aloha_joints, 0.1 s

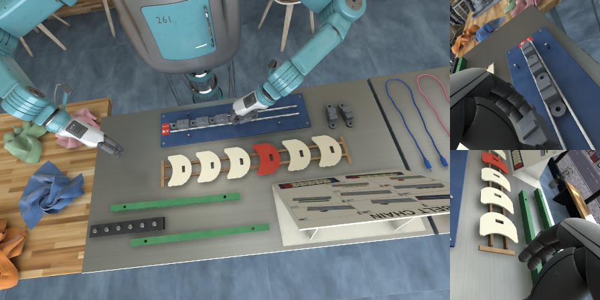R joints 67 70 -70 109 91 -52 -21, 453 -270 152, 0 0 -100, 58 81 0, 56, tips 15 11 124, 22 82 126, 4 82 125. L joints 48 53 -59 112 88 -64 -35, 370 165 80, -12 1 -99, -15 99 2, 41, tips 15 -20 124, 21 -75 125, 4 -76 125. Torso joints 369. Base. Camera 755 119 736, -38 -5 -93, 11 99 -10
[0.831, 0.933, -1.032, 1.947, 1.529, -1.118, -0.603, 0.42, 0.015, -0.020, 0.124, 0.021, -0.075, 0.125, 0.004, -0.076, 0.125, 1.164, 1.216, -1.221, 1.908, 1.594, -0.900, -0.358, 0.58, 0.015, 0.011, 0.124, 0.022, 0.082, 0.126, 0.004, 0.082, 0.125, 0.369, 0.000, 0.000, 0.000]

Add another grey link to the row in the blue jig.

[0.803, 0.936, -1.082, 1.938, 1.584, -1.113, -0.756, 0.27, 0.016, -0.034, 0.121, 0.021, -0.066, 0.123, 0.004, -0.070, 0.124, 1.164, 1.215, -1.221, 1.908, 1.593, -0.901, -0.357, 0.58, 0.015, 0.011, 0.124, 0.022, 0.083, 0.126, 0.004, 0.082, 0.125, 0.369, 0.000, 0.000, 0.000]
